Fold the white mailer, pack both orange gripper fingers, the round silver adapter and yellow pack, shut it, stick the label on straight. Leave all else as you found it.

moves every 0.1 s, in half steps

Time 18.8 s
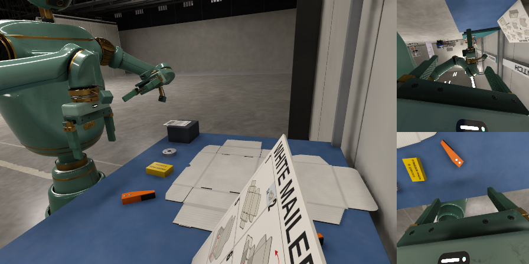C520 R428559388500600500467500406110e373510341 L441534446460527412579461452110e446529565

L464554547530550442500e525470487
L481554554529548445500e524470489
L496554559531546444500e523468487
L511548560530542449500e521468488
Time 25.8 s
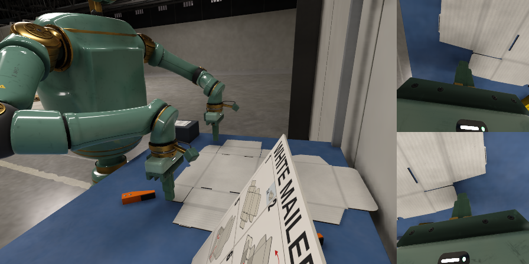C520 R476594374500600500465500406000e416528335 L514594475500600500465500406000e499531545

R498534501 L500536500
R498516501 L500518500
R500508500
R500508500501500502500
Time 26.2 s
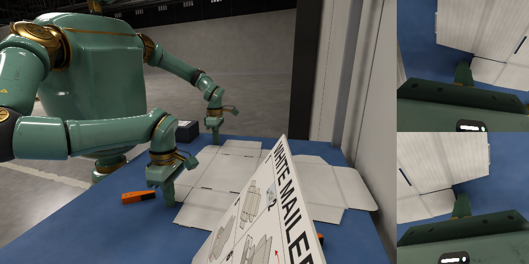C520 R476598374501600500465500406000e416530336 L514597475501600500465500406000e498533545

hold
hold
R502506506 L497506497
R506502511 L496504491
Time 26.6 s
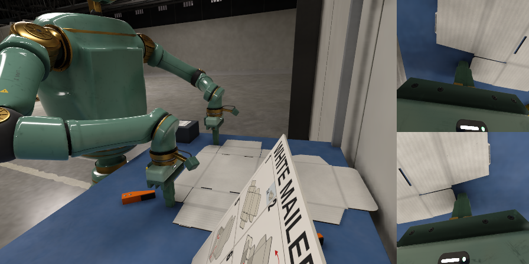C520 R476598374500600500465500406000e416530336 L514597475501600500465500406000e498533545

R508502516 L494502485
R507502519 L491502482
R502502516 L491502493
R494502519 L489502504
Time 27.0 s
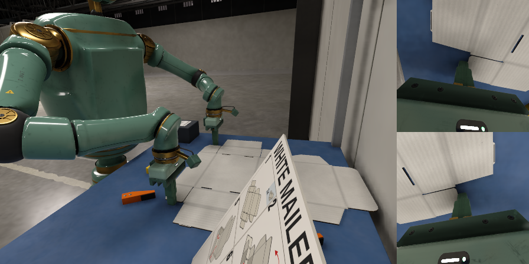C520 R477598376500600499465499406000e418530336 L513597473501600501465501406000e499533543

R488502530 L480502516
R481502539 L477502524
R481502539 L479502523
R487502533 L482502515
